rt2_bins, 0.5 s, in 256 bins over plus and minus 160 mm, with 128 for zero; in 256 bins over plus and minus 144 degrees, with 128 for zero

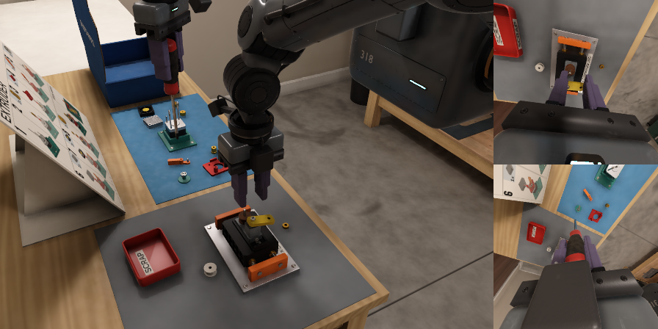R 454 -180 271, -1 1 -100, -79 -61 0, 30. L 398 33 114, 0 0 -100, -100 -1 0, 30. Base. Camera 657 525 595, -36 -71 -60, -89 45 0

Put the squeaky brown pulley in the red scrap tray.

0 128 128 128 128 128 128 254 136 128 123 128 128 128 174 128 128 128
